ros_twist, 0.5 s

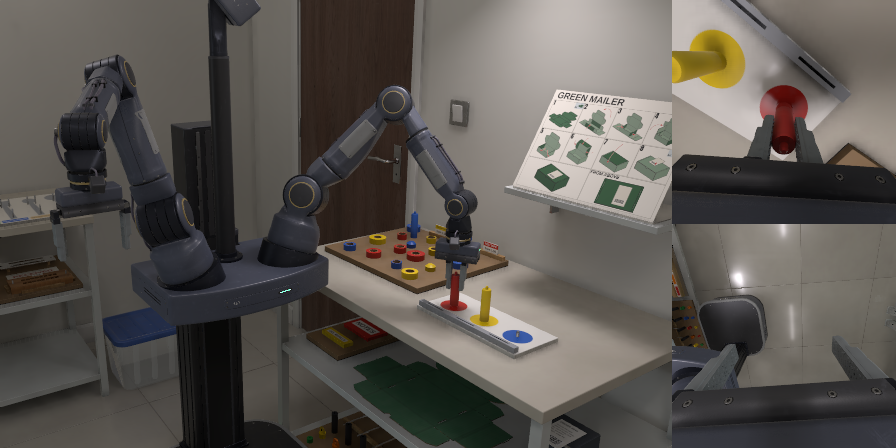R 282 -429 326, 0 0 -100, 0 -100 0, 110. L 374 471 73, 0 -1 -100, -85 -52 0, 23. Base. Camera 1526 -768 754, -77 56 -30, 59 81 1

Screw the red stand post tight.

right_twist: {linear: {x: 0.000, y: -0.001, z: 0.000}, angular: {x: 0.00, y: 0.00, z: 0.00}}
right_gripper: {position: 0.110}
left_twist: {linear: {x: 0.000, y: 0.000, z: 0.000}, angular: {x: -0.02, y: -0.01, z: -2.10}}
left_gripper: {position: 0.017}
cmd_vel: {linear: {x: 0.000, y: 0.000}, angular: {z: 0.000}}
